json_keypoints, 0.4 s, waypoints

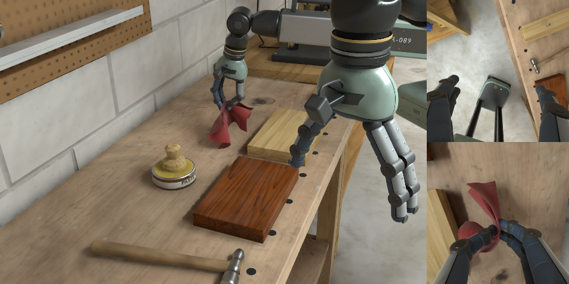R 560 -498 106, 14 -17 -98, 62 -75 22, 0, tips 0 -10 147, 12 6 147, -12 6 149. L 680 234 316, 0 0 -100, 37 -93 0, 126, tips 0 75 145, 12 -74 147, -12 -74 147. Camera 969 613 615, -28 -84 -47, -94 34 -5
{"right": {"points": [543.6, -477.2, 223.4, 553.8, -490.2, 104.1, 566.2, -505.3, 108.5], "thumb": [0.0, -9.9, 146.7], "index": [11.5, 6.4, 147.4], "middle": [-11.5, 6.1, 148.7]}, "left": {"points": [680.4, 234.5, 435.6, 707.6, 166.5, 315.7, 653.1, 302.0, 315.5], "thumb": [0.0, 75.1, 145.4], "index": [11.5, -74.1, 146.5], "middle": [-11.5, -74.1, 146.5]}}

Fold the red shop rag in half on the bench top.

{"right": {"points": [552.5, -492.3, 224.0, 564.0, -507.2, 105.1, 576.2, -522.7, 109.9], "thumb": [0.0, 7.4, 138.2], "index": [11.5, -6.2, 141.4], "middle": [-11.5, -9.8, 140.9]}, "left": {"points": [680.8, 234.5, 435.7, 707.2, 166.6, 315.5, 653.1, 302.3, 315.8]}}
